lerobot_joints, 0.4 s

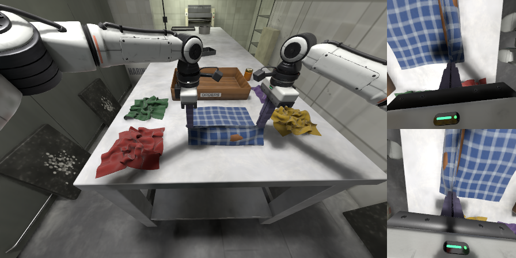R joints 90 43 -79 82 89 -101 -52, 531 -269 84, -1 0 -100, 100 2 -1, 2. L joints 109 5 -111 66 116 -82 -34, 528 13 83, -1 0 -100, -100 -1 1, 1. Torso joints 397. Base. Head 0 45. Camera 151 0 429, 71 0 -71, 0 -100 0
{"right_j1.pos": 89.9, "right_j2.pos": 42.8, "right_j3.pos": -78.8, "right_j4.pos": 81.7, "right_j5.pos": 88.7, "right_j6.pos": -101.4, "right_j7.pos": -52.1, "right_grip.pos": 2, "left_j1.pos": 109.1, "left_j2.pos": 5.0, "left_j3.pos": -110.5, "left_j4.pos": 65.8, "left_j5.pos": 115.7, "left_j6.pos": -81.7, "left_j7.pos": -33.9, "left_grip.pos": 1, "t1.pos": 397.3, "forward.pos": 0.0, "left.pos": 0.0, "turn_left.pos": 0.0, "pan.pos": -0.1, "tilt.pos": 44.9}

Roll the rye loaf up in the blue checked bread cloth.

{"right_j1.pos": 87.4, "right_j2.pos": 40.4, "right_j3.pos": -79.7, "right_j4.pos": 76.9, "right_j5.pos": 86.0, "right_j6.pos": -98.3, "right_j7.pos": -54.9, "right_grip.pos": 1, "left_j1.pos": 105.2, "left_j2.pos": 2.8, "left_j3.pos": -111.3, "left_j4.pos": 60.1, "left_j5.pos": 113.5, "left_j6.pos": -80.7, "left_j7.pos": -36.9, "left_grip.pos": 0, "t1.pos": 397.3, "forward.pos": 0.0, "left.pos": 0.0, "turn_left.pos": 0.0, "pan.pos": -0.2, "tilt.pos": 44.9}
